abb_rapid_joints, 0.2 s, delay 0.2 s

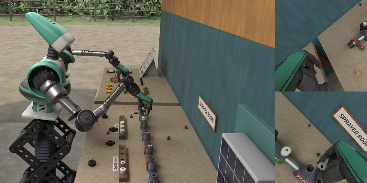R joints 51 24 -37 103 23 -92 32, 569 -107 993, 6 -6 -100, 99 12 5, 3, tips 16 33 124, 16 58 126, 7 44 67, -10 42 59, -21 40 54. L joints 74 100 -67 114 84 -54 17, 448 447 1030, 1 0 -100, -100 1 -1, 23, tips 15 -20 124, 15 -73 125, 7 -43 74, -10 -40 66, -21 -39 60. Torso joints 279. Base. Camera 408 -1854 1632, 6 96 -28, 100 -5 4
T_ROB_R: MoveAbsJ [50.8,23.6,-37.2,103.2,23.2,-92.1,31.6], vmax, fine, tool0;
T_ROB_R: g_MoveTo 3.2;
T_ROB_R: Set_thumb [15.6,32.9,124.3];
T_ROB_R: Set_index [16.3,57.9,125.8];
T_ROB_R: Set_middle [6.9,44.2,66.7];
T_ROB_R: Set_ring [-10.1,41.8,59.3];
T_ROB_R: Set_little [-21.3,40.5,53.7];
T_ROB_L: MoveAbsJ [73.8,100.2,-66.8,113.5,83.7,-54.4,17.1], vmax, fine, tool0;
T_ROB_L: g_MoveTo 22.7;
T_ROB_L: Set_thumb [14.6,-20.3,123.8];
T_ROB_L: Set_index [14.9,-72.9,125.3];
T_ROB_L: Set_middle [6.7,-43.2,74.2];
T_ROB_L: Set_ring [-9.6,-40.2,65.9];
T_ROB_L: Set_little [-21.0,-39.1,59.7];
Set_torso [278.7];
Set_base [0.0,0.0,0.0];

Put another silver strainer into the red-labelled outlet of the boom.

T_ROB_R: MoveAbsJ [50.1,23.4,-38.2,103.0,21.7,-90.6,32.1], vmax, fine, tool0;
T_ROB_R: g_MoveTo 0.0;
T_ROB_R: Set_thumb [16.1,37.1,123.2];
T_ROB_R: Set_index [16.8,53.4,124.6];
T_ROB_R: Set_middle [6.8,44.4,67.3];
T_ROB_R: Set_ring [-9.8,42.3,58.9];
T_ROB_R: Set_little [-20.8,40.4,53.3];
T_ROB_L: g_MoveTo 23.0;
T_ROB_L: Set_thumb [14.7,-20.0,123.8];
T_ROB_L: Set_index [14.8,-73.3,125.3];
T_ROB_L: Set_middle [6.6,-43.3,73.7];
T_ROB_L: Set_ring [-9.7,-39.5,65.4];
T_ROB_L: Set_little [-21.6,-39.0,59.1];
Set_base [0.1,-0.1,0.0];
